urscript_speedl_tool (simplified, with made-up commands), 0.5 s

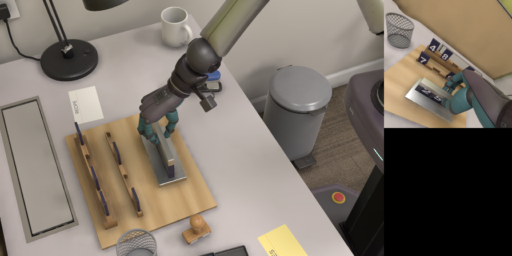R -69 911 713, 1 100 -1, -94 0 -34, 14, tips 14 31 124, 24 60 126, 6 60 125, -10 43 56, -22 42 50. Base. Camera 1006, 1 78 63, 100 -1 0

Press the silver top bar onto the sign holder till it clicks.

speedl(in_tool([0.000, 0.000, -0.012, 0.00, 0.00, 0.00]), a=5)
rq_move(154)
set_thumb([0.002, -0.023, 0.000])
set_index([-0.001, 0.028, 0.000])
set_middle([0.000, 0.028, 0.000])
set_ring([0.000, -0.004, 0.013])
set_little([0.001, -0.005, 0.012])
set_base([0.000, 0.000, 0.000])
